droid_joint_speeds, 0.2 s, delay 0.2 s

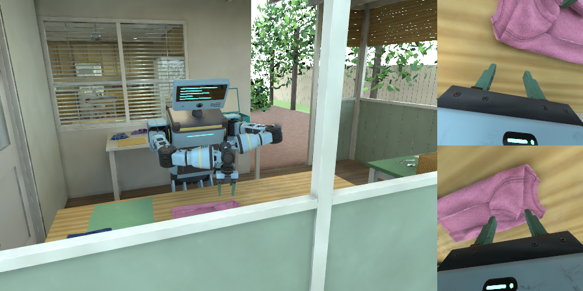R joints 108 4 -86 75 -97 94 86, 515 28 902, -3 -4 -100, 26 96 -5, 60. L joints 119 30 -102 131 72 -78 96, 378 73 898, 21 -9 -97, -14 -99 6, 59. Torso joints 414. Base. Camera 1818 -474 1547, -91 32 -26, 34 94 -2

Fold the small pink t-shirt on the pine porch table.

[0.00, -0.25, -0.05, -0.28, 0.01, 0.05, -0.23, 0.45, 0.00, 0.00, 0.00, 0.00, 0.00, 0.00, 0.00, 0.47, 0.000, 0.000, 0.000, 0.00]
